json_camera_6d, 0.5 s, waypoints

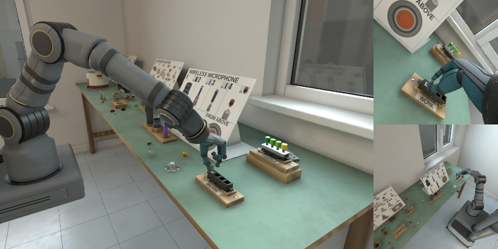R 73 111 646, 6 93 37, 89 -21 41, 6, tips 13 26 105, 13 52 106, 5 37 61. Base. Camera 379, -1 -94 -33
{"arm": {"position": [0.073, 0.111, 0.646], "rotation": [-0.459, -0.301, 0.836, 0.887, -0.214, 0.409], "gripper": 0.006, "thumb": [0.013, 0.026, 0.105], "index": [0.013, 0.052, 0.106], "middle": [0.005, 0.037, 0.061]}, "base": [0.000, 0.000, 0.000]}

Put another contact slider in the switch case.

{"arm": {"position": [0.039, -0.016, 0.704], "rotation": [-0.465, -0.298, 0.833, 0.883, -0.218, 0.415], "gripper": 0.007, "thumb": [0.013, 0.026, 0.105], "index": [0.013, 0.053, 0.106], "middle": [0.005, 0.037, 0.061]}, "base": [0.000, 0.000, 0.000]}
